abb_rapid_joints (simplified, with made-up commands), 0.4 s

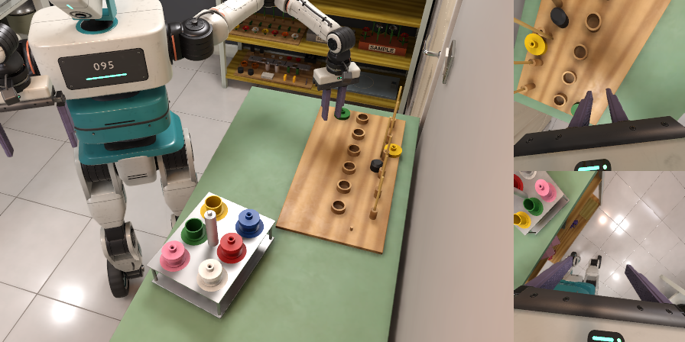R joints 130 41 -95 113 -54 98 -107, 341 -151 317, 0 0 -100, 0 -100 0, 128. L joints 82 132 -91 107 93 -82 -20, 121 629 89, 1 0 -100, 9 -100 0, 33. Torso joints 399. Base. Camera 1232 155 1055, -68 14 -72, 21 98 -1
T_ROB_R: MoveAbsJ [130.3,40.9,-95.1,112.8,-53.5,97.8,-106.9], v10, fine, tool0;
T_ROB_R: g_MoveTo 128.0;
T_ROB_L: MoveAbsJ [81.9,131.9,-91.0,106.9,93.5,-81.6,-20.0], v10, fine, tool0;
T_ROB_L: g_MoveTo 32.9;
Set_torso [399.1];
Set_base [0.0,0.0,0.0];

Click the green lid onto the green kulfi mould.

T_ROB_R: MoveAbsJ [130.3,40.8,-95.1,112.7,-53.5,97.9,-106.9], v10, fine, tool0;
T_ROB_L: MoveAbsJ [84.5,134.4,-96.3,92.4,93.5,-79.5,-37.2], v300, fine, tool0;
